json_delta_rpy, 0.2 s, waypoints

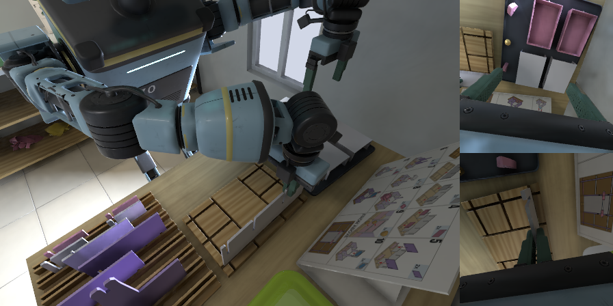R 602 52 870, 0 1 -100, 100 0 0, 4. L 495 292 999, 0 0 -100, 10 99 0, 110. Base. Camera 746 -237 1322, -53 43 -73, 66 75 -4

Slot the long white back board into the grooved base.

{"right": {"position": {"x": 0.0, "y": 0.0, "z": -5.0}, "rotation": {"roll": -0.1, "pitch": 0.2, "yaw": -0.2}, "grip": 0.00}, "left": {"position": {"x": -0.2, "y": 0.0, "z": -0.2}}}
